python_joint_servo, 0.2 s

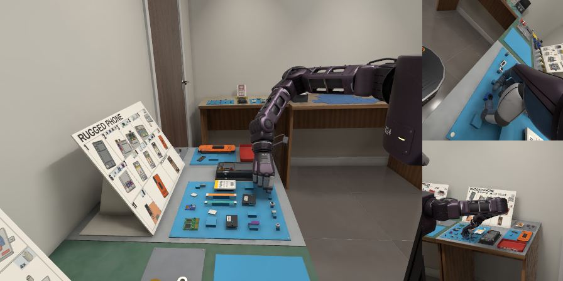R joints 91 48 -120 110 113 -35 -55, 399 -90 9, 0 0 -100, -10 100 0, 11, tips 15 23 91, 14 57 91, 5 36 62, -9 34 55, -18 33 50. Torso joints 617. Base. Camera 432 606 411, 18 -93 -32, -98 -18 -4
arm.servo_j([1.583, 0.845, -2.091, 1.916, 1.981, -0.602, -0.966])
arm.gripper.move(0.011)
arm.move_thumb(0.015, 0.023, 0.091)
arm.move_index(0.014, 0.057, 0.091)
arm.move_middle(0.005, 0.036, 0.062)
arm.move_ring(-0.009, 0.034, 0.055)
arm.move_little(-0.018, 0.033, 0.050)
torso.move(0.617)
base.move(0.000, 0.000, 0.000)

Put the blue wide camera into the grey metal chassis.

arm.gripper.move(0.004)
arm.move_thumb(0.015, 0.028, 0.091)
arm.move_index(0.015, 0.052, 0.091)
arm.move_little(-0.017, 0.033, 0.050)
